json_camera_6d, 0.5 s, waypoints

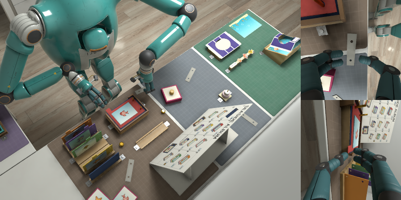R -232 22 1309, 69 72 7, 36 -26 -89, 12, tips 0 -15 146, 12 14 146, -12 13 146. L -31 -70 1402, -7 49 87, -51 -77 39, 34, tips 0 26 130, 12 -25 131, -12 -25 130. Base. Camera 2016, 6 -49 -87
{"right": {"position": [-0.232, 0.022, 1.309], "rotation": [0.626, -0.643, 0.441, 0.364, -0.260, -0.894], "gripper": 0.012, "thumb": [0.000, -0.015, 0.146], "index": [0.012, 0.014, 0.146], "middle": [-0.012, 0.013, 0.146]}, "left": {"position": [-0.031, -0.070, 1.402], "rotation": [-0.859, 0.413, -0.303, -0.507, -0.768, 0.391], "gripper": 0.034, "thumb": [0.000, 0.026, 0.130], "index": [0.012, -0.025, 0.131], "middle": [-0.012, -0.025, 0.130]}, "base": [0.000, 0.000, 0.000]}

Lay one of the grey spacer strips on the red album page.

{"right": {"position": [-0.233, 0.021, 1.257], "rotation": [0.639, -0.648, 0.414, 0.153, -0.420, -0.895], "gripper": 0.012, "thumb": [0.000, -0.015, 0.146], "index": [0.012, 0.015, 0.146], "middle": [-0.012, 0.014, 0.146]}, "left": {"position": [-0.031, -0.070, 1.402], "rotation": [-0.858, 0.414, -0.303, -0.508, -0.767, 0.392], "gripper": 0.033, "thumb": [0.000, 0.025, 0.130], "index": [0.012, -0.024, 0.131], "middle": [-0.012, -0.024, 0.131]}, "base": [0.000, 0.000, 0.000]}
